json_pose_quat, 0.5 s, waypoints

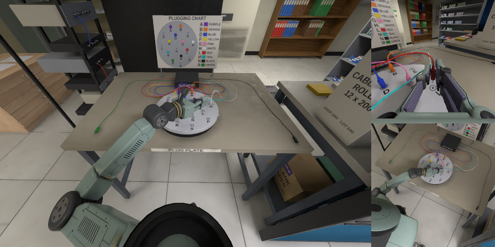R 734 -148 936, 56 -80 -20, -82 -57 1, 11. Base. Camera 237 -10 1303, 70 -9 -71, -12 -99 0
{"arm": {"position": [0.734, -0.148, 0.936], "rotation": [0.296, 0.688, -0.355, 0.560], "gripper": 0.011}, "base": [0.000, 0.000, 0.000]}

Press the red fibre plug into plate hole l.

{"arm": {"position": [0.734, -0.148, 0.929], "rotation": [0.295, 0.689, -0.355, 0.559], "gripper": 0.000}}
